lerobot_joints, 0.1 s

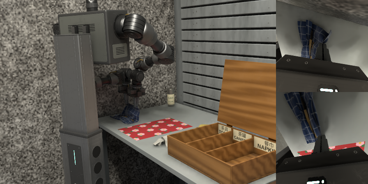R joints 63 1 -101 80 -65 -25 99, 428 28 102, 3 14 -99, 91 -42 -3, 2. L joints 16 -1 -23 87 21 -105 67, 484 148 101, -3 1 -100, 91 -42 -3, 2. Torso joints 944. Base. Camera -1256 -1229 639, 79 58 -21, 58 -81 -6
{"right_j1.pos": 62.7, "right_j2.pos": 1.2, "right_j3.pos": -101.0, "right_j4.pos": 80.2, "right_j5.pos": -64.7, "right_j6.pos": -24.9, "right_j7.pos": 99.3, "right_grip.pos": 2, "left_j1.pos": 15.7, "left_j2.pos": -0.9, "left_j3.pos": -23.5, "left_j4.pos": 87.4, "left_j5.pos": 21.0, "left_j6.pos": -105.0, "left_j7.pos": 67.3, "left_grip.pos": 2, "t1.pos": 943.9, "forward.pos": 0.0, "left.pos": 0.0, "turn_left.pos": 0.0}

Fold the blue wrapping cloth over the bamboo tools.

{"right_j1.pos": 62.8, "right_j2.pos": 2.0, "right_j3.pos": -100.7, "right_j4.pos": 75.0, "right_j5.pos": -62.6, "right_j6.pos": -20.5, "right_j7.pos": 93.5, "right_grip.pos": 0, "left_j1.pos": 19.6, "left_j2.pos": -3.1, "left_j3.pos": -22.9, "left_j4.pos": 79.5, "left_j5.pos": 20.6, "left_j6.pos": -102.7, "left_j7.pos": 67.2, "left_grip.pos": 0, "t1.pos": 943.9, "forward.pos": 0.0, "left.pos": 0.0, "turn_left.pos": 0.0}
